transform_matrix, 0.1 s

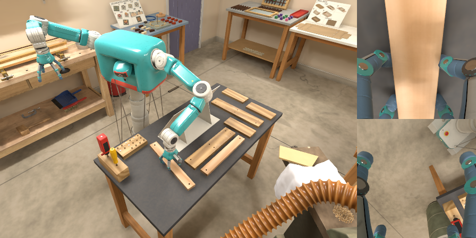R 439 -201 413, 0 0 -100, 0 100 0, 126, tips 0 -73 123, 72 0 123, 0 72 123, -72 0 123. L 371 515 14, -1 1 -100, 93 36 0, 66, tips 0 39 122, 40 0 123, 0 -40 122, -39 0 122. Base. Camera 1053 947 1033, -66 -37 -65, -50 87 1
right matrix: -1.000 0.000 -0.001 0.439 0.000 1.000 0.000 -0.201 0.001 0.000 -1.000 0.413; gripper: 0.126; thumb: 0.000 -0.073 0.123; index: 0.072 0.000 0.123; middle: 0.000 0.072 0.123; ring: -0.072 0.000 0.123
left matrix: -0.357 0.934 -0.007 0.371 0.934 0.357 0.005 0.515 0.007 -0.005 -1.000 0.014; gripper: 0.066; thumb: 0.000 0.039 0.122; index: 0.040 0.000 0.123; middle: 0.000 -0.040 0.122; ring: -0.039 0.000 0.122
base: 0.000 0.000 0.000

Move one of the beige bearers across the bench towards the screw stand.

right matrix: -1.000 0.000 -0.001 0.440 0.000 1.000 0.000 -0.201 0.001 0.000 -1.000 0.413
left matrix: -0.352 0.936 -0.007 0.371 0.936 0.352 0.006 0.515 0.008 -0.004 -1.000 0.013; gripper: 0.051; thumb: 0.000 0.006 0.109; index: -0.008 -0.003 0.096; middle: 0.001 0.008 0.097; ring: 0.008 -0.003 0.097
